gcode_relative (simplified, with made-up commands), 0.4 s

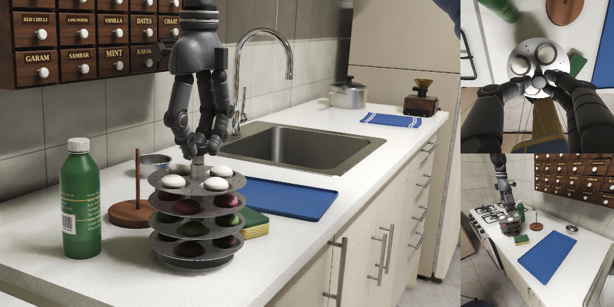R 618 -212 1106, -1 0 -100, -45 -89 0, 20, tips 0 -21 176, 15 21 178, -15 21 178. Camera 501 608 1307, 7 -96 -25, -100 -9 4

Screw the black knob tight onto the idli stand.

G91 G1 X1.1 Y-2.4 Z-0.8 A0.0 B-0.3 C-41.1 S5.1
